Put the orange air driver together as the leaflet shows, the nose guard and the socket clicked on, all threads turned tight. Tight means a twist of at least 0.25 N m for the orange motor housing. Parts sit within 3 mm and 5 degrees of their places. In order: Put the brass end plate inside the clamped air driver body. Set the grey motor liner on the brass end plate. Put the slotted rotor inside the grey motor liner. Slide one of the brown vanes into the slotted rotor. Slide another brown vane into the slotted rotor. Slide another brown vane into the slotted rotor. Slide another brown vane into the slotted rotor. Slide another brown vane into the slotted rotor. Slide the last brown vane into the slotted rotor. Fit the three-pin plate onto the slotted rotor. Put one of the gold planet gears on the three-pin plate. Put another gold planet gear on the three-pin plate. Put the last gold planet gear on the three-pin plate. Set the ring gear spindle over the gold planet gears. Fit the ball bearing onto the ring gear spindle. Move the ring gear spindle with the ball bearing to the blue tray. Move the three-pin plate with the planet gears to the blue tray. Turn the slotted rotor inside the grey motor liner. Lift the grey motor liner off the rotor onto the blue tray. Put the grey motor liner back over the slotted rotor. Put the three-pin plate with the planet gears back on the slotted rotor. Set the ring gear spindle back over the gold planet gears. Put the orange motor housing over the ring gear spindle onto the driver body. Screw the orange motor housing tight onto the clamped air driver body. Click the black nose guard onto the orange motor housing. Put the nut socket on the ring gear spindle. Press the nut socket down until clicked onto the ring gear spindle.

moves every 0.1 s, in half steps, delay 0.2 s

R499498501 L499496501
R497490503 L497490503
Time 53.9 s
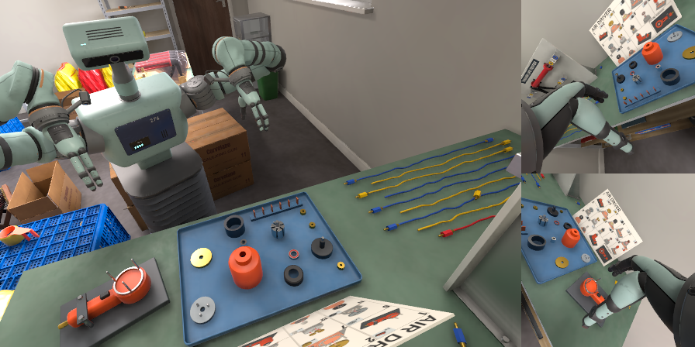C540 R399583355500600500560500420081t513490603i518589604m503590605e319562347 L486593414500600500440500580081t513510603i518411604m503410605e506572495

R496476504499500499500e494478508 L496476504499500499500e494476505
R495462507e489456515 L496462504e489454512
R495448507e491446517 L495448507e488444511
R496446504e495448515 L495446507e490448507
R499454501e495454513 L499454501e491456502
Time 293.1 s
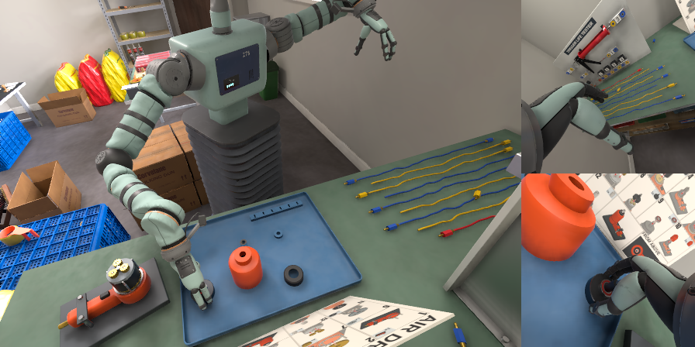C540 R449651319501600501545500411048t512507605i520567605m505568605e386603392 L578565449500600500433500575081t513510603i518411604m503410605e585538536

Rt501506500i499497500m500497500
Rt500499500i500501500m500501500
Ri500502500m500502500
Rt499499500i500502500m500502500
Rt500498500i500502500m500503500
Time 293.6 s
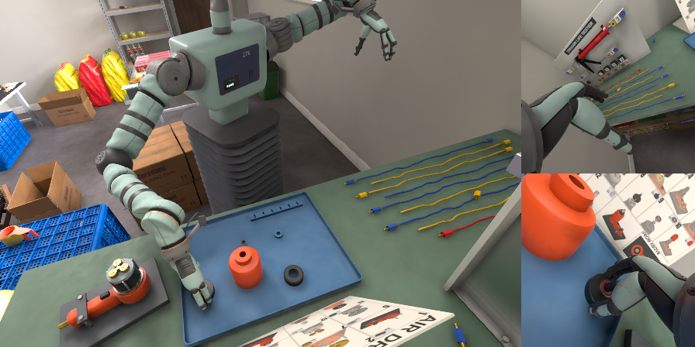C540 R449651319501600501545500410051t513505605i520569606m505568606e386603392 L578565449500600500433500575081t513510603i518411604m503410605e585538536

Rt500495500i500507500m500507500
Rt500491500i500511500m500511500
Rt500494500
Rt500498500
R500492503
R500470503
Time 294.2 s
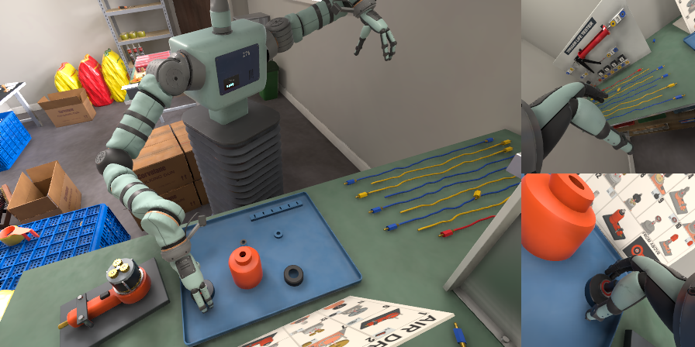C540 R449651319501600501545500410070t512497605i520579606m505579606e386603392 L578565449500600500433500575081t513510603i518411604m503410605e585538536

R500446503500504500500
R500422503500512500500
R497402503500522500500
R492394510500526500500
R485396519500526500500
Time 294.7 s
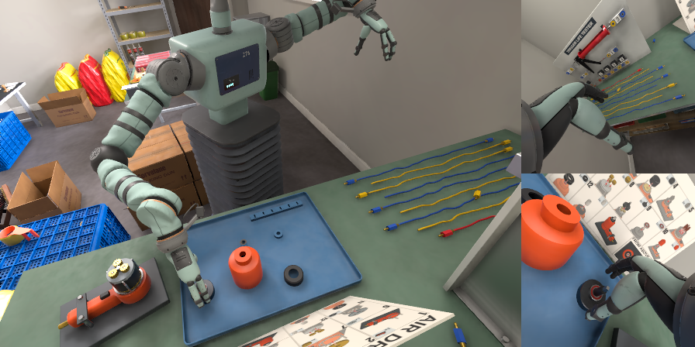C540 R449641319501600500541500409071t512498605i520581606m505581606e384598390 L578565449500600500433500575081t513510603i518411604m503410605e585538536

R463406531500528500500
R440422538501530501500e454444515
R416448533501532501500e449458530
R400472518501530501500
R392490503501526501500
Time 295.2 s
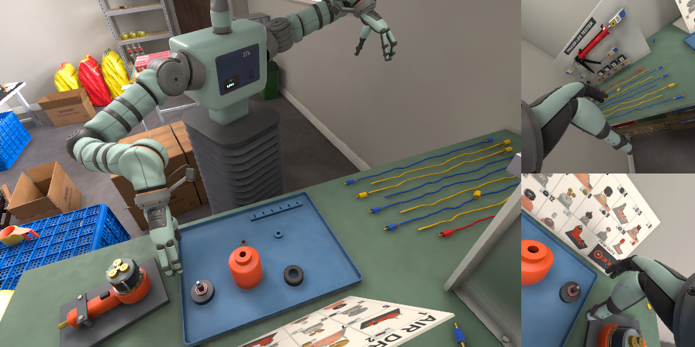C540 R441615324501600500515500401071t512498605i520581606m505581606e376583389 L578565449500600500433500575081t513510603i518411604m503410605e585538536

R391500490501522501500
R396510489501516501500
R407520493499510501500
R439532498
R473540503
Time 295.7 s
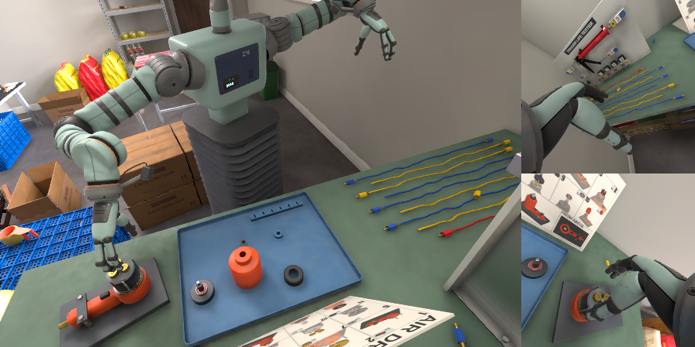C540 R414612325501600500493500400071t512498605i520581606m505581606e364581401 L578565449500600500433500575081t513510603i518411604m503410605e585538536

R493526504
hold
hold
hold
hold
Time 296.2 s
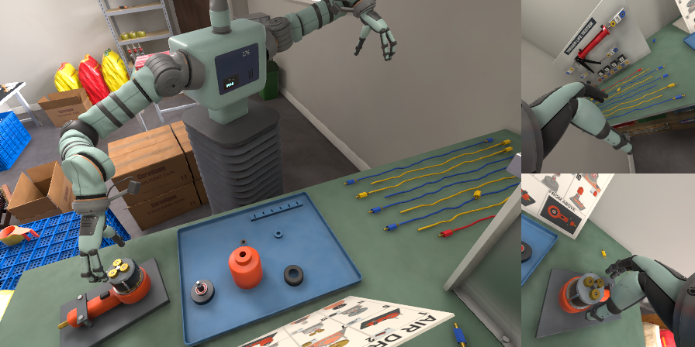C540 R406620324500600500491500400071t512498605i520581606m505581606e362586406 L578565448500600500433500575081t513510603i518411604m503410605e585538536

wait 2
R507506496
R513514491
R510520493
R504522499500500500500
R500516503
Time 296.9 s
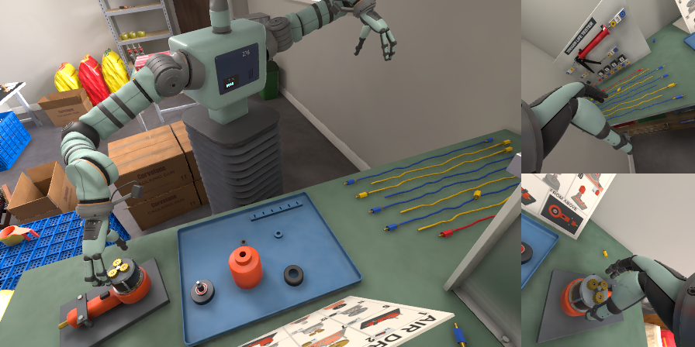C540 R407622323500600500491500400071t512498605i520581606m505581606e363587405 L578565449500600500433500575081t513510603i518411604m503410605e585538536

R497508503
R500502503
hold
hold
hold
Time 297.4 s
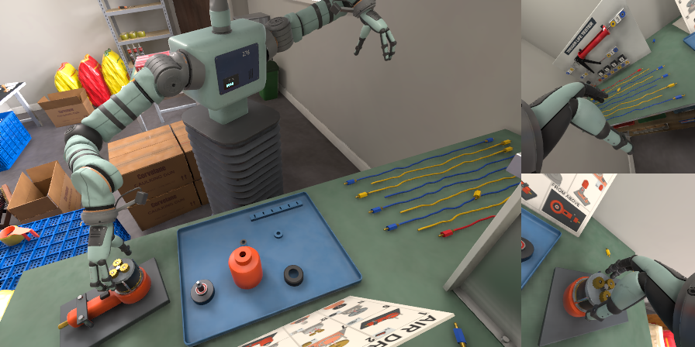C540 R407626323500600500491500400071t512498605i520581606m505581606e364589405 L578565449500600500433500575081t513510603i518411604m503410605e585538536

Rt500504500i500496500m500495500
hold
Ri500496500
Rt500503500i500496500m500495500
Rt500503500i500496500m500495500
Rt500503500i500496500m500495500
